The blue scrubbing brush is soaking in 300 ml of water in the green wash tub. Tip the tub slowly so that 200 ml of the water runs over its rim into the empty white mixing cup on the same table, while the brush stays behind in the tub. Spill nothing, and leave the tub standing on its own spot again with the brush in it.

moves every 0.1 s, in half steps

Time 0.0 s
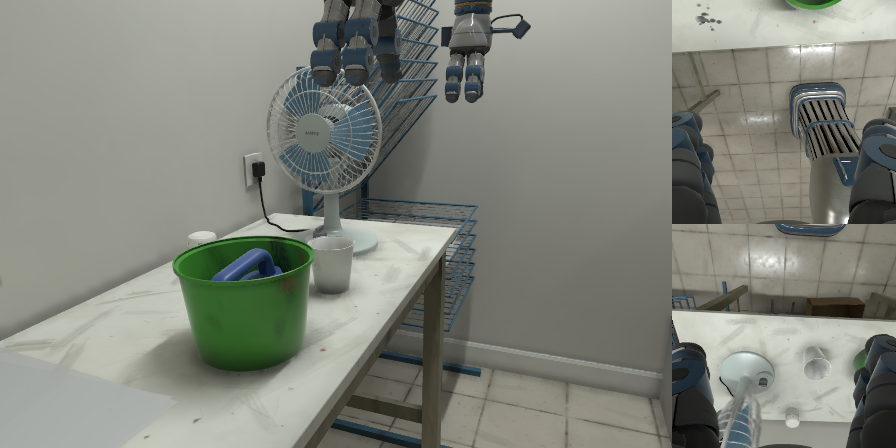C516 R557511474500600500460500408114t500428616i515570617m485570617e629429462 L509502381500600500540500592115t500572616i515429617m485429617e579434352

Li500501500m500501500
L500500500500502500500t500495500i500506500m500506500
R503500500 L499502504499504501500t500488500i500512500m500512500
R507498501 L495510511499510504500t500488500i500512500m500512500
R511498505 L488518519497518506500t500489499i500511499m500511499
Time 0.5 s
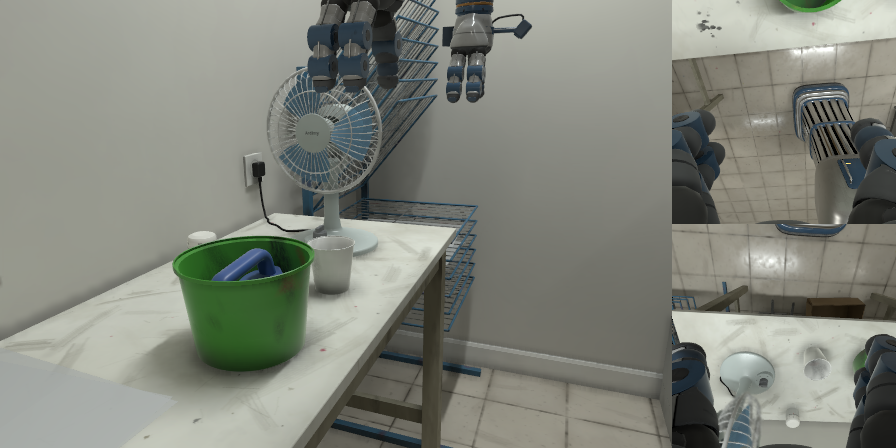C516 R558510474500600500460500408114t500428616i515570617m485570617e629429462 L508504383498600499545502589098t500562616i515441618m485441618e579434352

R514500508 L484524526497526509500t500490499i500511499m500511499
R517500508 L480528533496532510500t500489500i500511500m500511500
R517498508 L480532533496534510500t500488500i500512500m500512500
R517498508 L480534530498534511500t500488500i500512500m500512500
R517500508 L481534529498534511500t500488500i500512500m500512500
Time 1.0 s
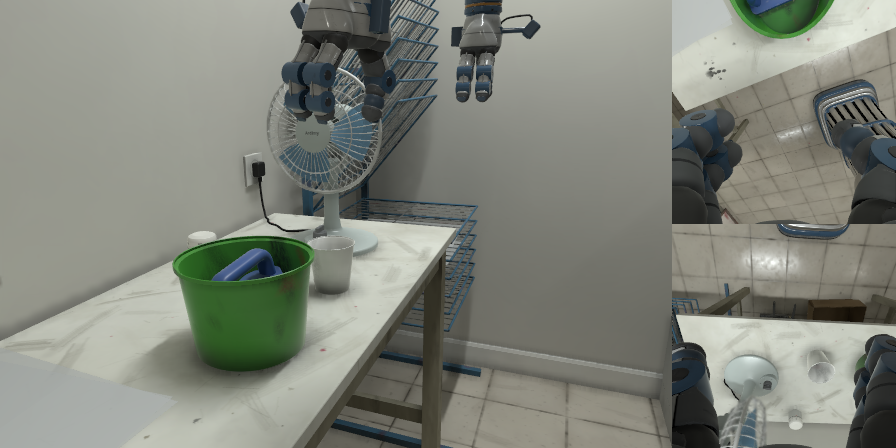C516 R562511476500600500460500408114t500428616i515570617m485570617e632427463 L502512391488599498569509572068t500547616i515456617m485456617e575438357

R517500508 L481534529496534513500t500488500i500512500m500512500
R519500509 L482534527496534513500t500488500i500512500m500512500
R519498509 L482534525495534511500t500498500i500502500m500502500
R517498508 L484534523496534510500t500491498i500507499m500507499
R517500508 L485534522498534511500t500496500i500504500m500504500
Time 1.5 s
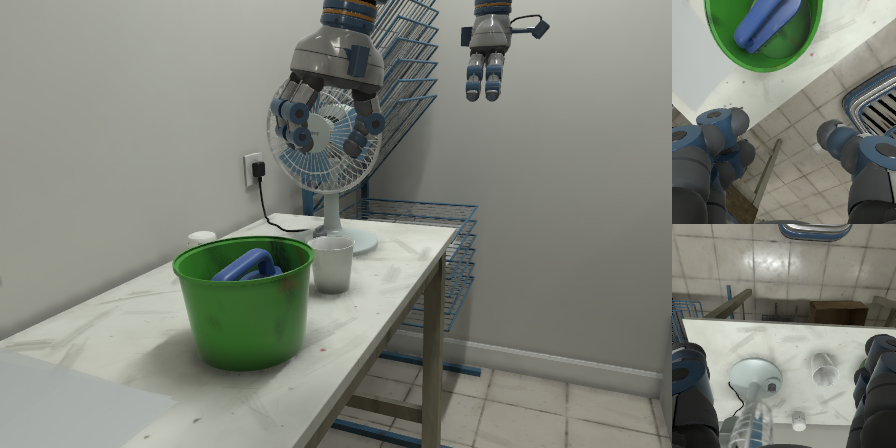C516 R567511479500600500460500408114t500428616i515570617m485570617e636426464 L497522399478598500587520545046t500535616i515466617m485466617e572442361

R517500508 L486536520498534511500t500493498i500505499m500505499
R517498508 L485536519496536513500t500489496i500509497m500509497
R516498507 L486536517495534511500t500498500i500501500m500501500
R516500507 L488536516496534510500t500496499i500504499m500504499
R514500505 L489538514498534511500t500505502i500497501m500497501
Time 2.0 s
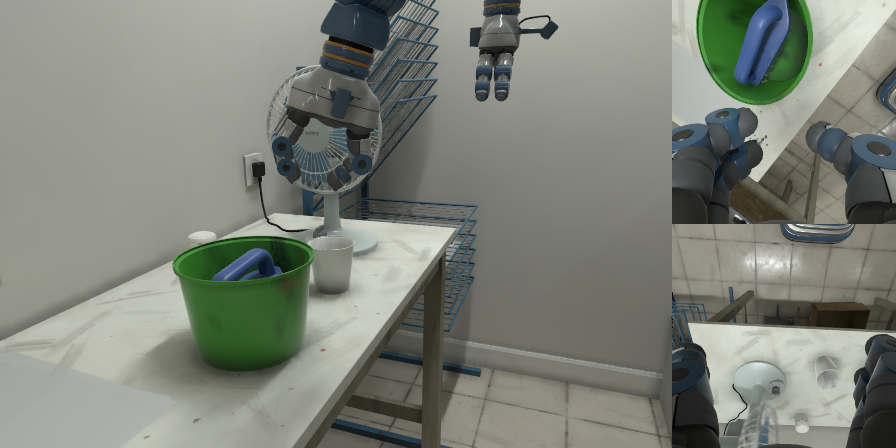C516 R571511481500600500460500408114t500428616i515570617m485570617e640424465 L493532404468595505594531514033t500528614i515472616m485472616e569447362

R511498505 L489538512498534511500i500498501m500498501
R511498505 L492538512498534511500
R510500504 L490538510495534511500t500502501
R509500503 L492536509495534511500
R509500503 L493538507498534511500
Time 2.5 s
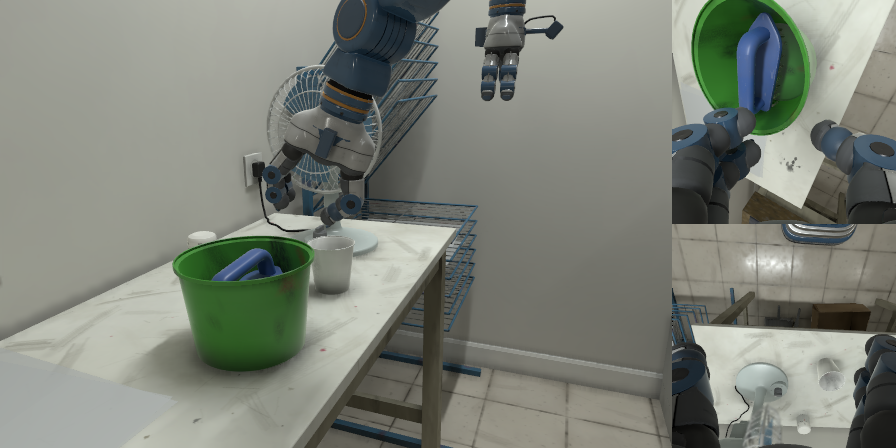C516 R573511482500600500460500408114t500428616i515570617m485570617e642424466 L491543407461591513590540482039t500532616i515470617m485470617e566452362

R506500503 L493536504498532511500
R504498501 L494532503497528509500
R504498501 L497526503497522506500
L499518501497516506500
L500510500499510504500
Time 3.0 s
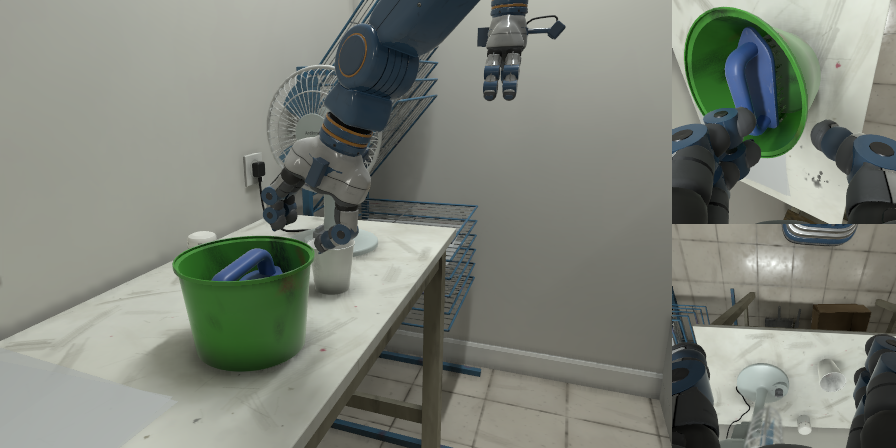C516 R574511482500600500460500408114t500428616i515570617m485570617e643423466 L490550408459589519581545464039t500532616i515470617m485470617e563456360

L501506499
L500502500500502500500
L500500500
hold
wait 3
L500510500
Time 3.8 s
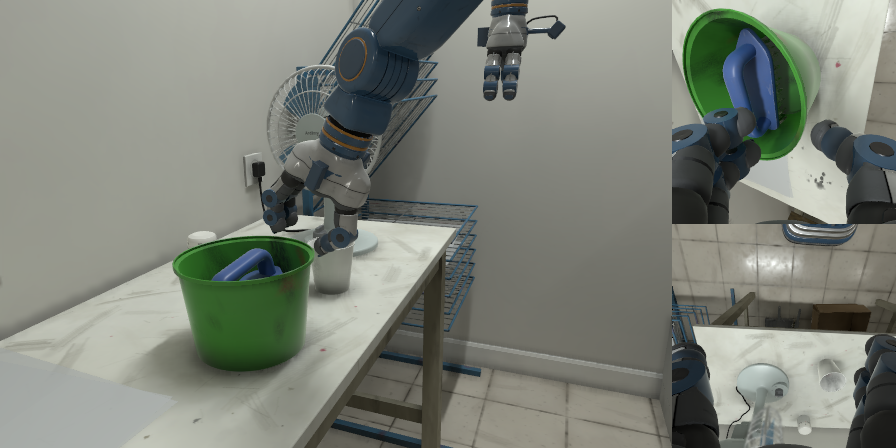C516 R574511482500600500460500408114t500428616i515570617m485570617e643423466 L490551407459589520580546462039t500532616i515470617m485470617e563457360

L497522500
L494538503
L492552503
L493560504
L493558504e485546510
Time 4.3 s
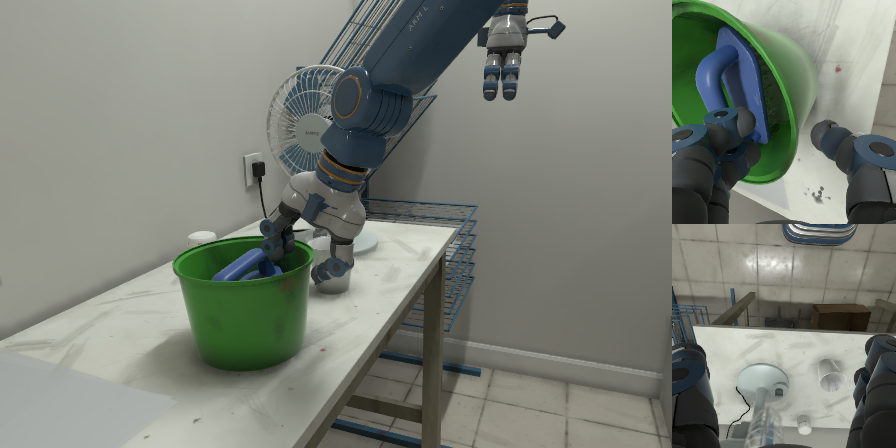C516 R574511482500600500460500408114t500428616i515570617m485570617e643423466 L488562408459589520580546462039t500532616i515470617m485470617e559465363

L494556503
L494552503
L496542502
R501500501 L497532500
L499518499
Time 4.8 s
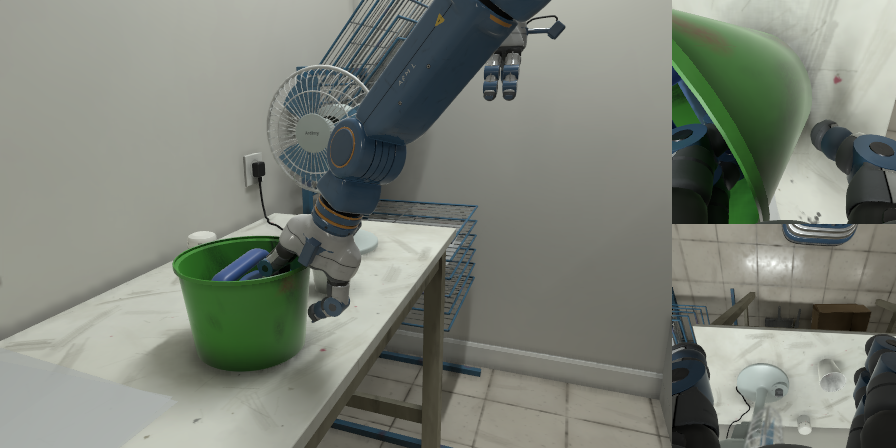C516 R574511482500600500460500408114t500428616i515570617m485570617e643423466 L486575409459589520580546462039t500532616i515470617m485470617e557476365

L500508500
L500502500
hold
hold
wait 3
L501498501
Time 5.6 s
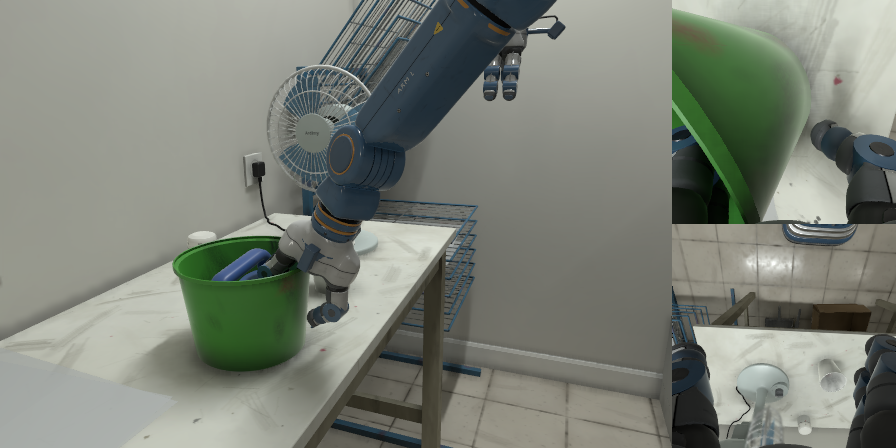C516 R574511482500600500460500408114t500428616i515570617m485570617e642423466 L486576409459589520580546462039t500532616i515470617m485470617e557477365

hold
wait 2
Lt500495500i500505500m500505500
hold
Lt500495500
Lt500495500i500505500m500505500
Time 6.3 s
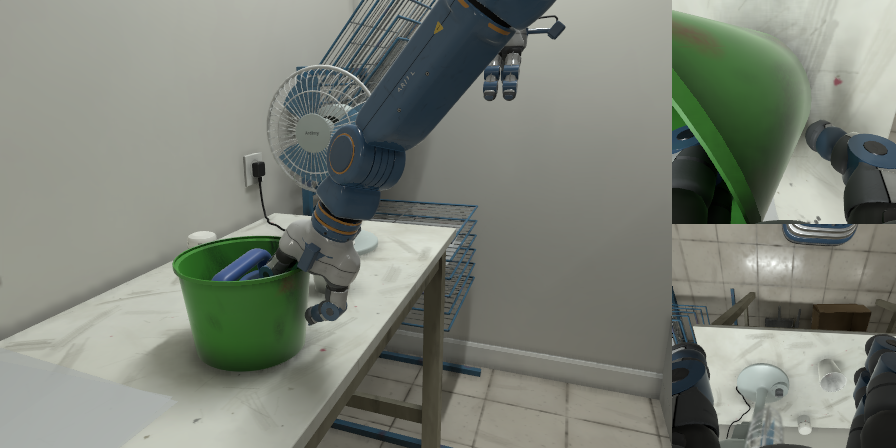C516 R574511482500600500460500408114t500428616i515570617m485570617e643423466 L486576409459589520580546462031t500528616i515474617m485474617e557476366

Lt500495500i500505500m500505500
Lt500495500i500505500m500505500
Lt500495500i500505500m500505500
Lt500495500i500505500m500505500
Lt500495500i500505500m500505500
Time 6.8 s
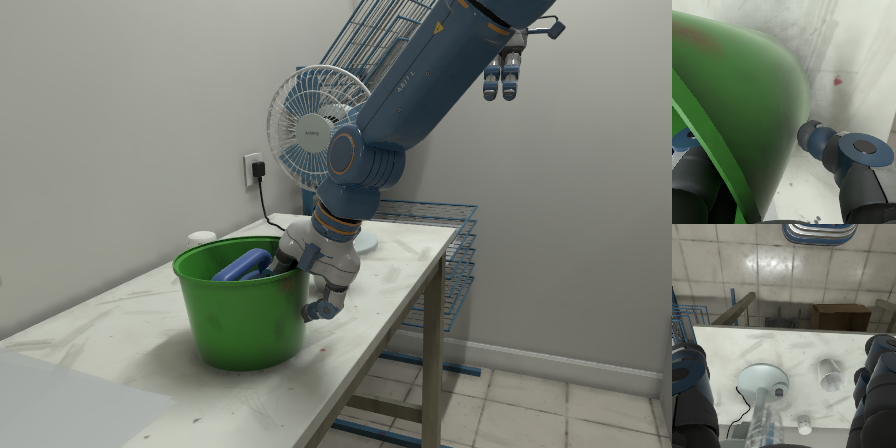C516 R574511482500600500460500408114t500428616i515570617m485570617e643423466 L486576409459589520580546462018t500521616i515480618m485480618e557477366

Lt500495500i500505500m500505500
Lt500495500i500505500m500505500
Lt500495500i500506500m500506500
Lt500495500i500507503m500507503
Lt500496500i500507502m500507502
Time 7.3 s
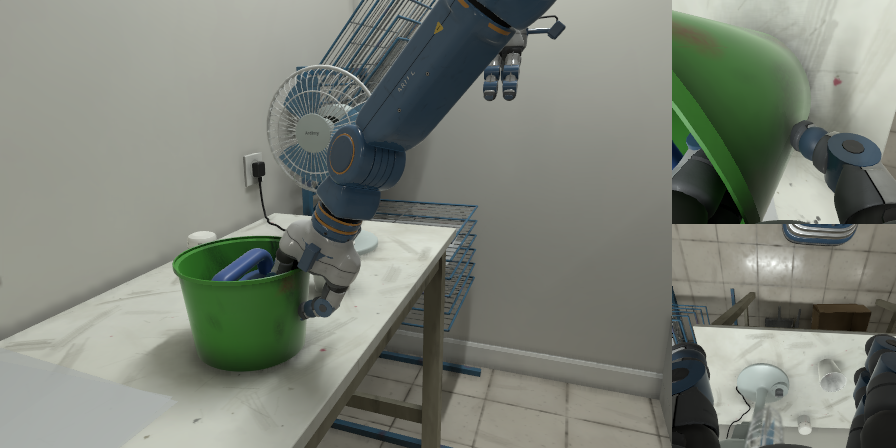C516 R574511482500600500460500408114t500428616i515570617m485570617e643423466 L486576409459589520580546462007t500515616i515486621m485486621e557477366

Lt500500499i500508500m500508500
L500498500t500498499i500507498m500507498
Lt500494496i500506496m500506496
Lt500487493i500509494m500509494
L501496499t500482488i500513491m500513491
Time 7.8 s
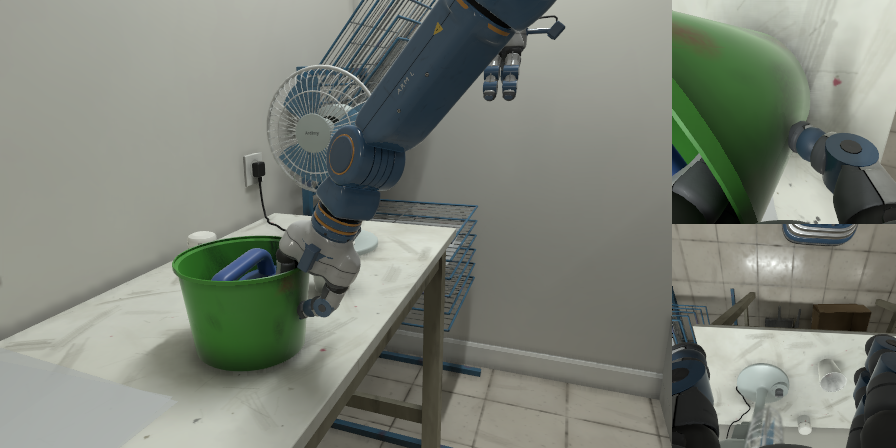C516 R574511482500600500460500408114t500428616i515570617m485570617e643423466 L486577409459589520580546462000t500513615i515491619m485492619e557477366

L501492499
L500488500
L501482501501502501500t500486490
L503476503500504503500
L502470504499506504500
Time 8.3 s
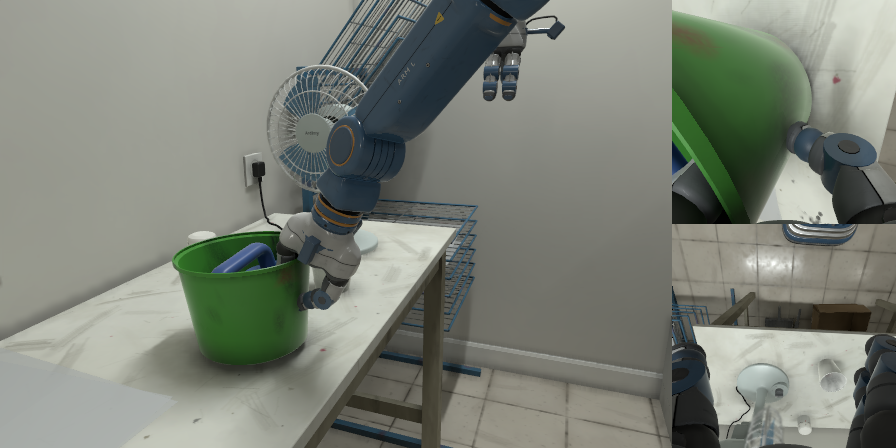C516 R574511482500600500460500408114t500428616i515570617m485570617e643423466 L487573409459589520580545460000t500512615i515491619m485492619e557475365

L503464506499510504500
L504464507497512506500
L503468508495514509500
L503470508493516510500
L505472510492516509500
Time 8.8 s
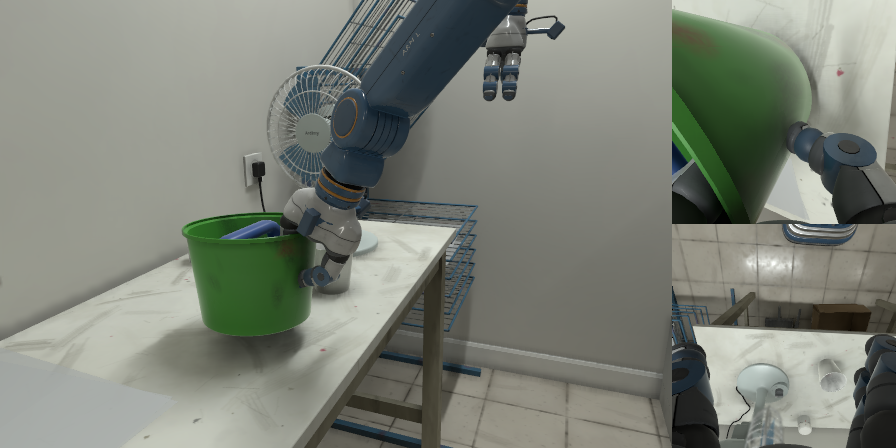C516 R574511482500600500460500408114t500428616i515570617m485570617e642423466 L488566411458589520572546447000t500512615i515492619m485492619e558469364

L502470510490516510500
L502472510488518510500
L502474510485518510500
L502474510485518510500
L500474508485516510500m499514491
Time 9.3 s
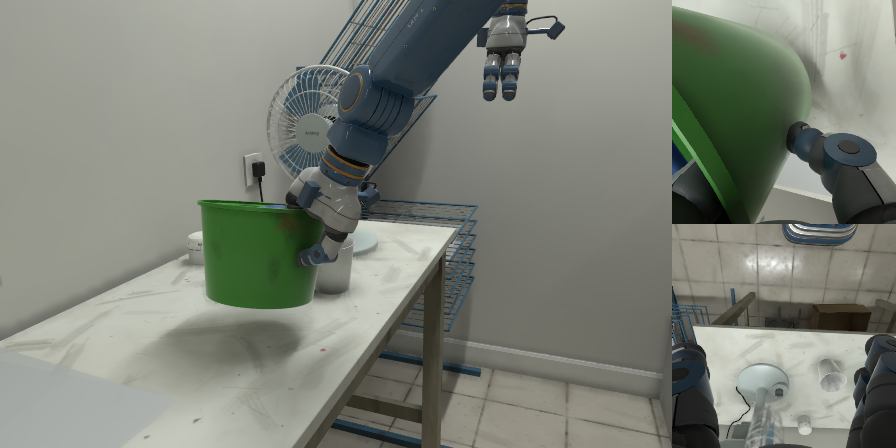C516 R574511482500600500460500408114t500428616i515570617m485570617e642423466 L488560414455588514558541430000t500512615i515492619m485491619e561465368

L500476508483516512500
L500478508482516510500
L500478508482514510500
L500478511482514510500e506494517
L502478510483514509500e503496514
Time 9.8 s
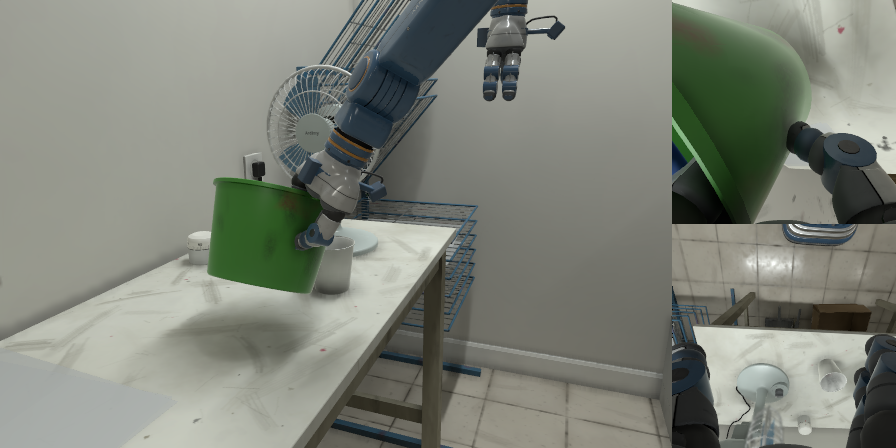C516 R574511482500600500460500408114t500428616i515570617m485570617e643423466 L488555417449586505544531416000t500512615i515492619m485491619e563462374

L500480508482512508500e505498518
L499480510482512508500e509496525
L502482513483512509500
L502482510485510508500
L502484510486508506500i500510494m498516490
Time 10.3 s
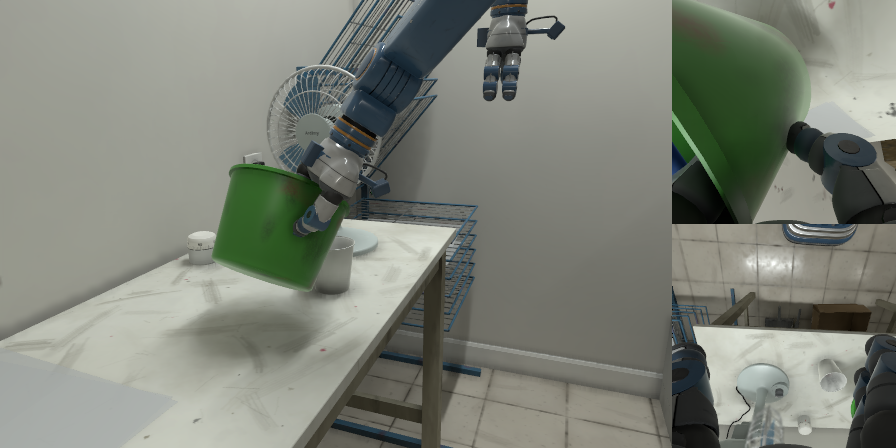C516 R574511483500600500460500408114t500428616i515570617m485570617e643423466 L488551420445583495533517407000t500512615i516493618m486490619e565461380

L500486508486506506500
L502488510489506506500
L502488507490506505500
L502488507490506505500
L502490504493504504500m497517489
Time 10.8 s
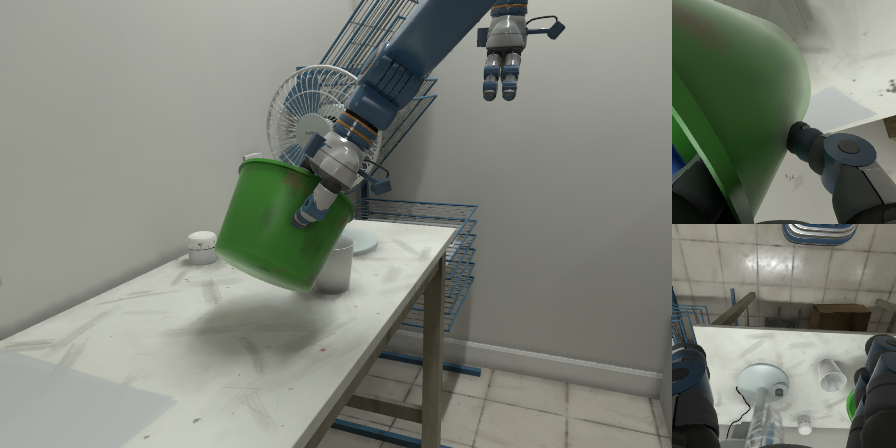C516 R574511482500600500460500408114t500428616i515570617m485570617e643423466 L488549422442580488527506404000t500511615i516493618m486490620e567462384

L503492506496502504500
L503492506497502503500
L502494504497502503500
L501494501499502501500
hold
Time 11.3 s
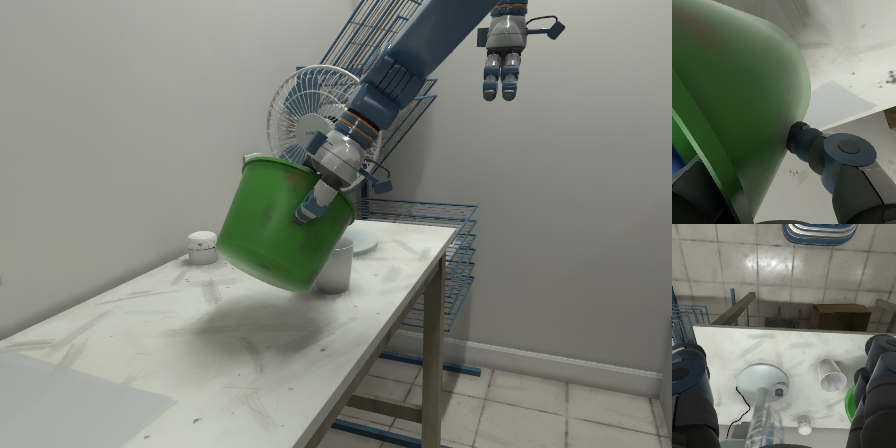C516 R574511482500600500460500408114t500428616i515570617m485570617e643423466 L488548423441579486525502403000t500511615i516493618m486490620e568463386

L501494499501500501500i499508495m496518488
hold
L501494501
hold
hold
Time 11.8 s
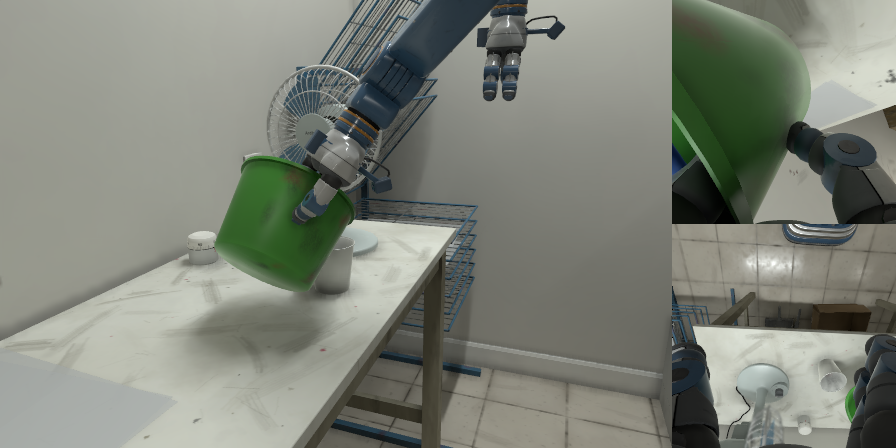C516 R574511482500600500460500408114t500428616i515570617m485570617e643423466 L488548423441579485526501403000t500511615i516493618m486490620e568463386

hold
hold
hold
L501494501500500503500
L501492501
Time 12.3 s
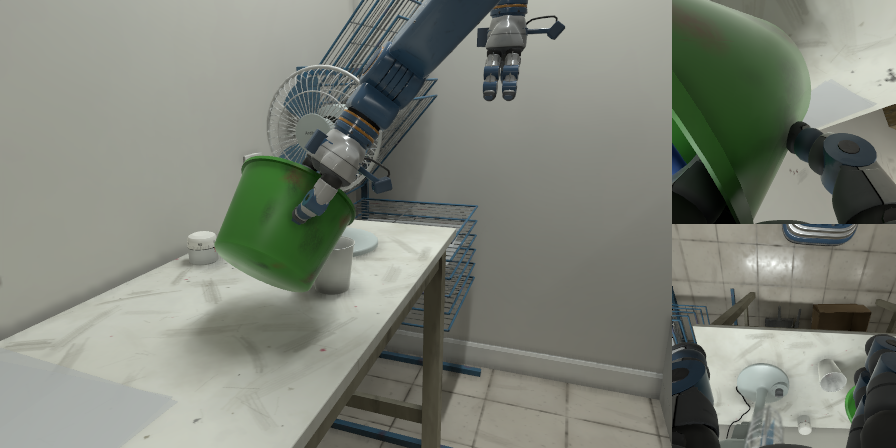C516 R574511482500600500460500408114t500428616i515570617m485570617e643423466 L488548423440579485525500403000t500511615i516493618m486490620e568463387

L503488503499500504500
L504486504496500507500
L505488510495500509500
L506492514493500507500
L506494517492500509500t501486490i500507496m495519487
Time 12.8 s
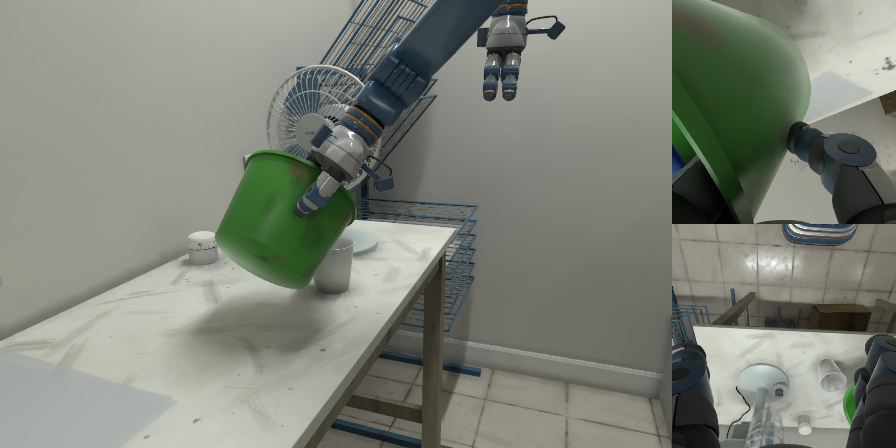C516 R574511482500600500460500408114t500428616i515570617m485570617e643423466 L489546425437575480525495403000t500511615i516493618m486490620e570463390

L508498518490500510500
L508496521490500510500
L509496522490500510500
L509492520490500510500
L509490517492500509500
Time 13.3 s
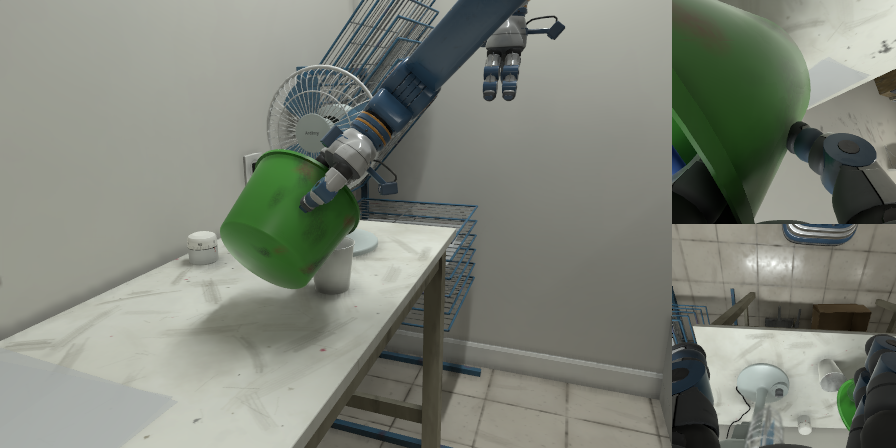C516 R574511483500600500460500408114t500428616i515570617m485570617e643423466 L490546431431567472526487404000t500511615i516493618m486490620e573468398

L506488511492500509500
L507488507493500507500
L504488504495500506500
L504490504497500506500
L504494504499500504500
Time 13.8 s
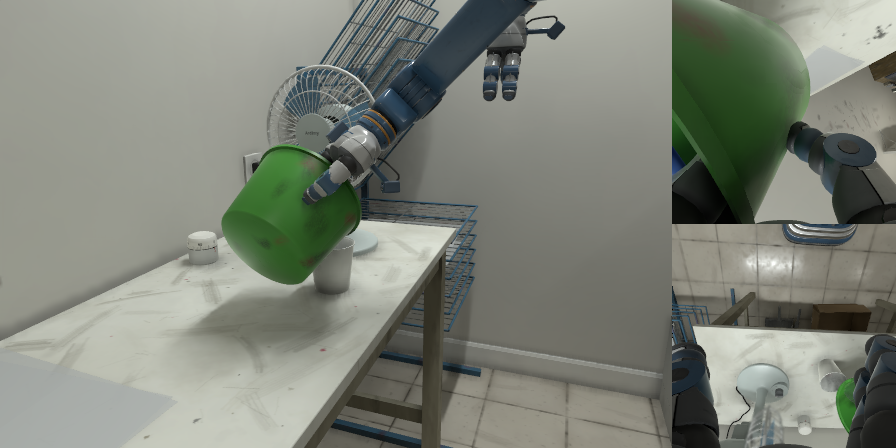C516 R574511482500600500460500408114t500428616i515570617m485570617e643423466 L492544432428562468527481405000t500511615i516493618m486490620e575469402

L503494503499500504500t501486490i500506497m495520486
L503494503
L504494501500500503500
L504494501500500503500
L501494501500500503500t501486490m494521485
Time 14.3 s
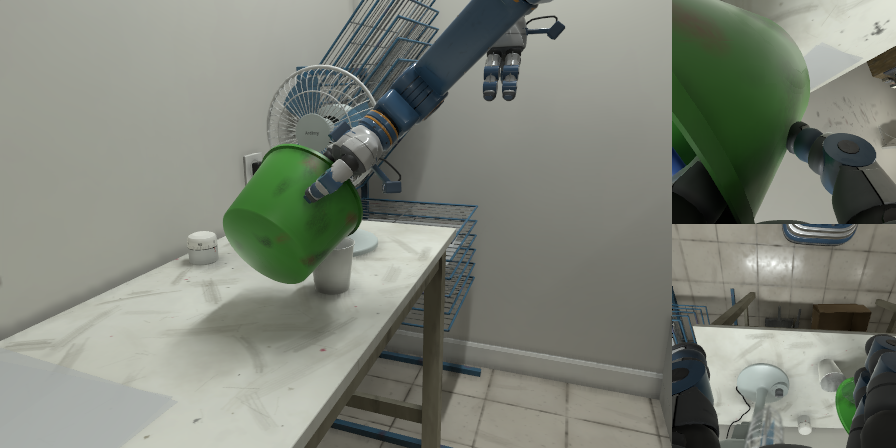C516 R574511482500600500460500408114t500428616i515570617m485570617e643423466 L492544433427560466527480406000t500511615i516493619m486489620e576470403

L501492501500500503500t501486490
L503494503499500504500t501487490
L503494503t501487490
L504494501500500503500t501487490
L504494501500500503500t501487491
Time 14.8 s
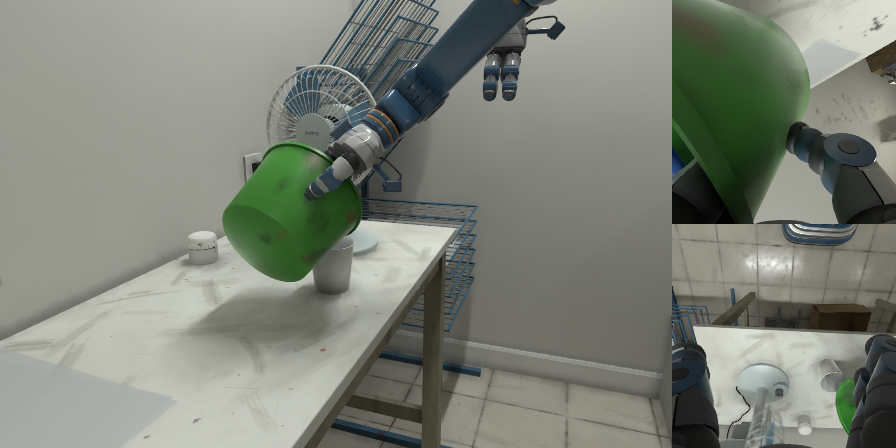C516 R574511482500600500460500408114t500428616i515570617m485570617e643423466 L492543434427558465527478406000t500511614i516493619m486490620e577470404

L504494501499500504500t501487491
L503494503t501487491i499505497
L503494503500498503500t501487490
L503496503500500503500t502487490
L503494503500500503500t502487490m494521484
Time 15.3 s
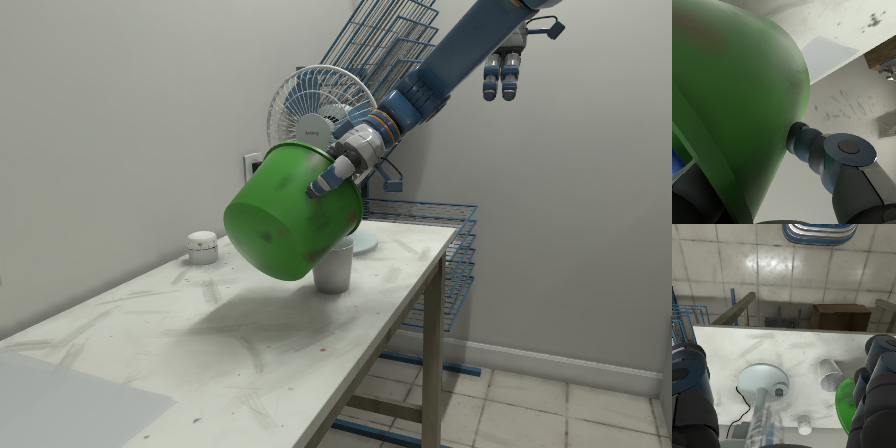C516 R574511482500600500460500408114t500428616i515570617m485570617e643423466 L493543434426556464528477407000t500511614i516493618m486490620e577471405

L503494503500500503500t502487491
L503494503499500504500t502487491
L504494501t502487491
L504494501500500503500t502487491i500505497m493522484
L503494503500500503500t502487491
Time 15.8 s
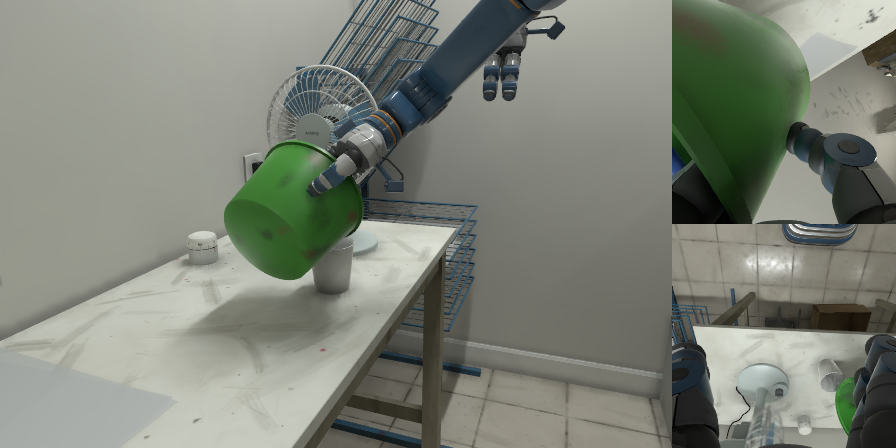C516 R574511482500600500460500408114t500428616i515570617m485570617e643423466 L493543435425555463528475407000t500511614i516493618m486490620e578472406

L503494503t502487491
L503494503499500504500t502487491
L503494503t502487491
L503494503500500503500t502487491
L504494501500500503500t502487491
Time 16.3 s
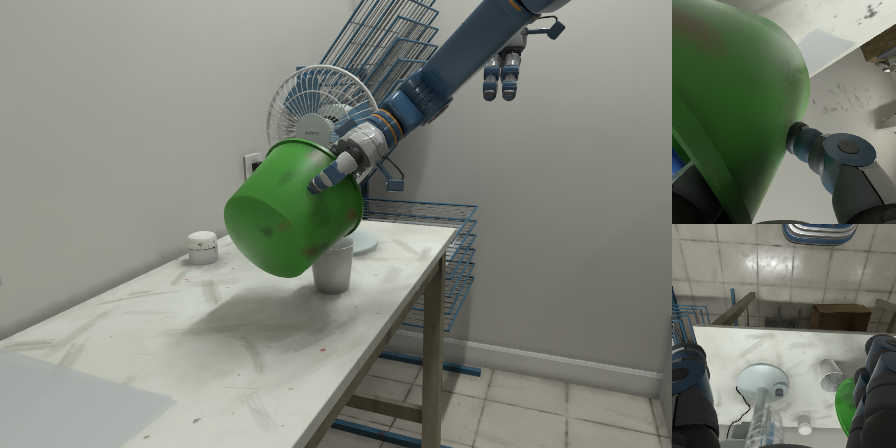C516 R574511482500600500460500408114t500428616i515570617m485570617e643423466 L493542435424553462528474408000t500511614i516493618m486489620e579472407

Lt502487491
L503496503499500504500t502487491m493523483
L503494503t502488491
L503494503500500503500t502488491
L501494501500500503500t502488491
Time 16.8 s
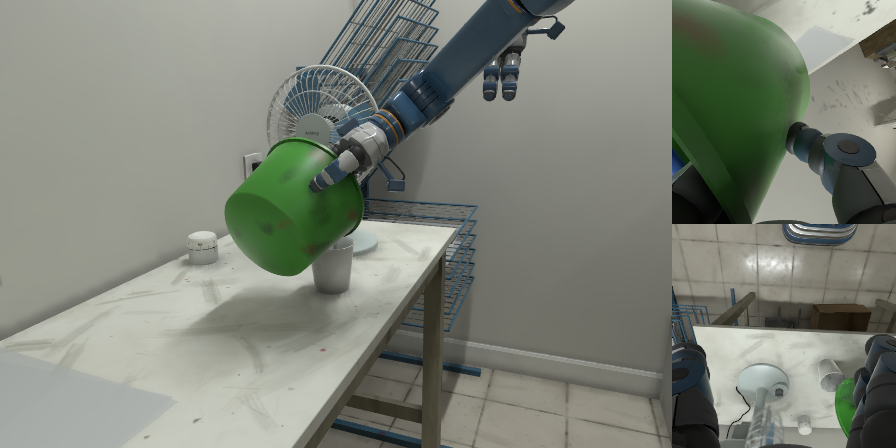C516 R574511482500600500460500408114t500428616i515570617m485570617e643423466 L494542436424551461529472408000t500511614i516492618m486490620e579473408

L504494501499500504500t502488491
L503494503t502488491
L503494503500500503500t502488492
L503496503500500503500t502488492i499505498
L503496503499500504500t502488492
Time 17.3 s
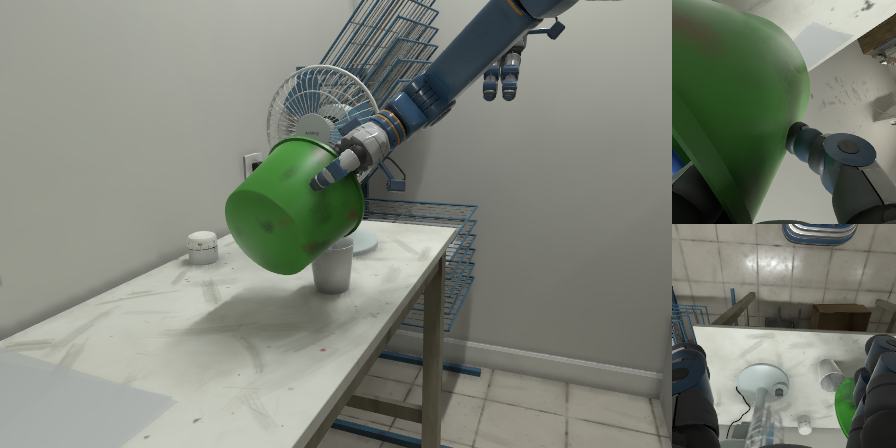C516 R574511482500600500460500408114t500428616i515570617m485570617e643423466 L494541437423549460529471409000t500511614i516492619m486490620e580474409

L503494503t502488491
L506494503500500503500t502488492i500505497
L506494503500500503500t502488491
L503496503499500504500t502488492
L501496501t502488492
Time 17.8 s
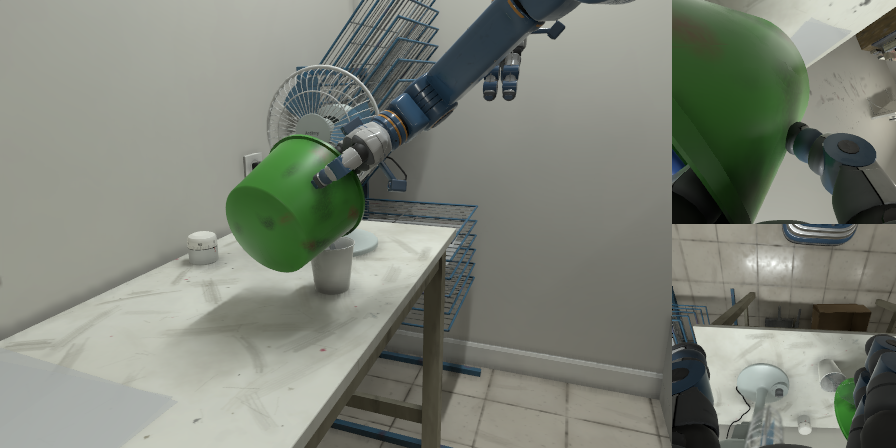C516 R574511482500600500460500408114t500428616i515570617m485570617e643423466 L495541437422547459530469410000t500511614i516492619m485490619e581475410

L503496503500500503500t502488492
L503494503499500504500t502488492m493523482
Lt502488492
Lt502488492
Lt502488492
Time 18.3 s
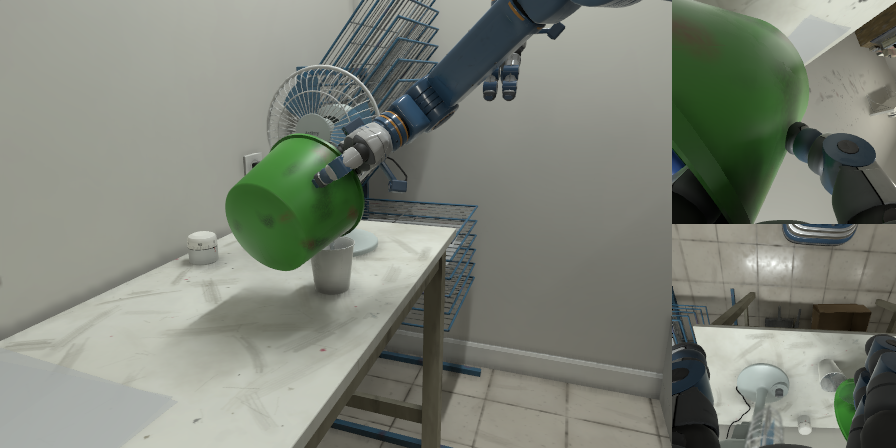C516 R574511482500600500460500408114t500428616i515570617m485570617e643423466 L495540438421545458530469410000t500511614i516492619m485490619e581475411

L503496500t502488492
Lt502488492
Lt502489492
Lt502489492m493523482
L501496501499500501500t502489492
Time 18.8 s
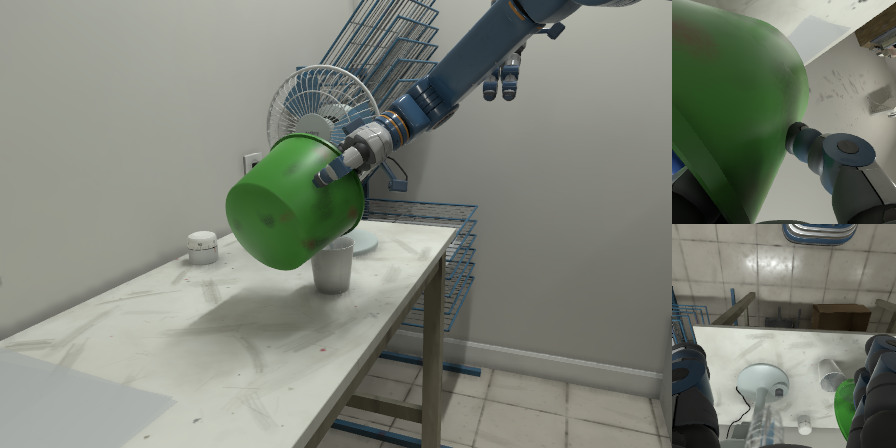C516 R574511482500600500460500408114t500428616i515570617m485570617e643423466 L495540438421545458530469410000t500510614i516492619m485490619e581475411

Lt502489492
L503494503500500503500t502489492
L503494503500500503500t502489492
L503496503499500504500t502489492
L503496503t502489492
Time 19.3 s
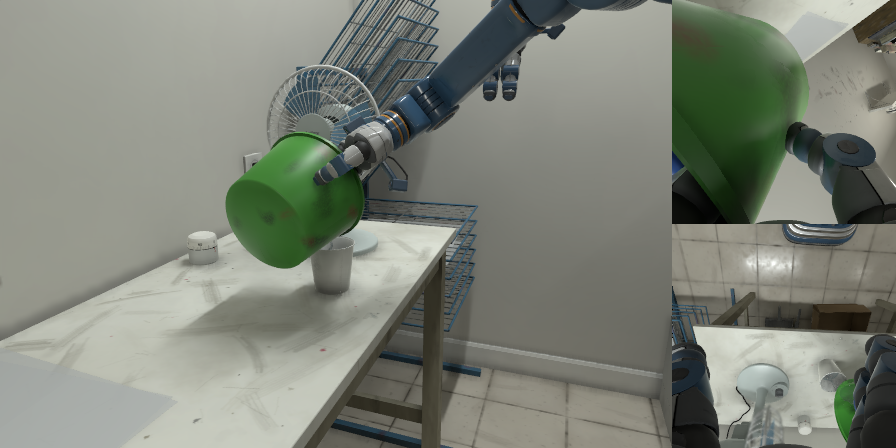C516 R574511482500600500460500408114t500428616i515570617m485570617e643423466 L495540438421543457530467411000t500510614i515492619m485490619e582476411

L503494503500500503500t502489492
L504494501500500503500t502489492
L504496501499500504500t502489492
L503496503t502489492
L503494503499500501500t502489492
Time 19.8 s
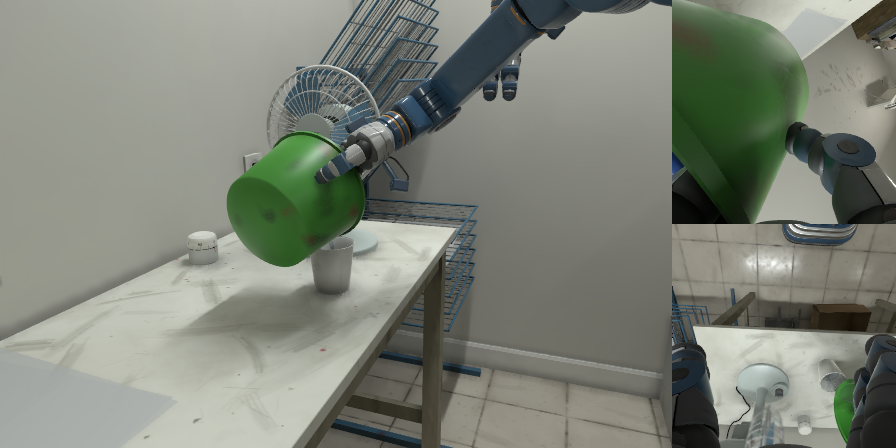C516 R574511482500600500460500408114t500428616i515570617m485570617e643423466 L496539439420542456531466411000t500510614i515492619m485490619e582477412

L503494503499500501500t502489492
L503494503499500504500t502489492
Lt502489492
L503496503500500503500t502489492
L503496503499500501500t502489493
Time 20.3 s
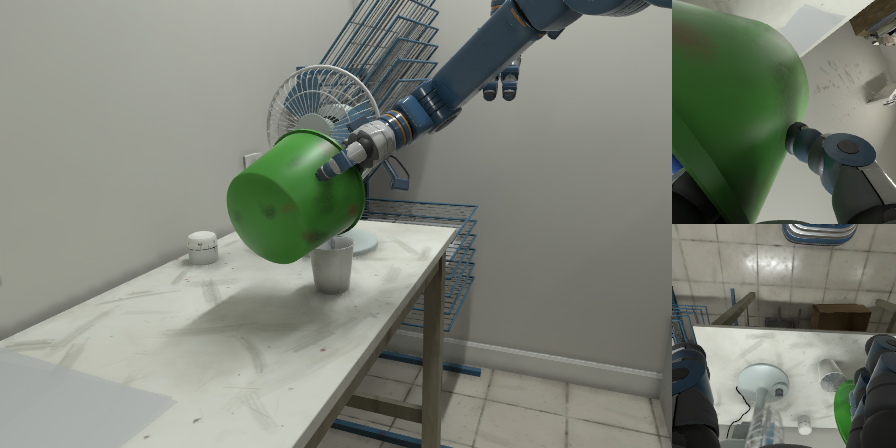C516 R574511482500600500460500408114t500428616i515570617m485570617e643423466 L496539440420540455531465412000t500510614i515491619m485490619e583478413

L504496501497500503500t502489493
L504496501t502489493
Lt502489492
Lt502489492
Lt502489492i500507496
